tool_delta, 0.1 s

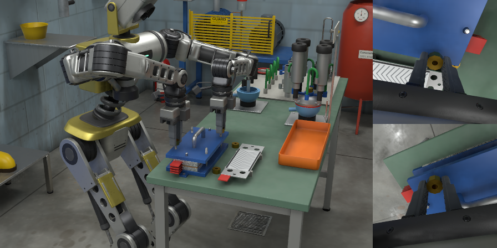R -37 634 1491, 0 100 0, 48 0 88, 24. L 114 634 1594, 0 100 0, 35 0 94, 24. Base. Camera 708, 0 36 93, 100 0 0

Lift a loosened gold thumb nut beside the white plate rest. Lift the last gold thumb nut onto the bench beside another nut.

R497498483500500514476 L500500484500500512476 B500500500
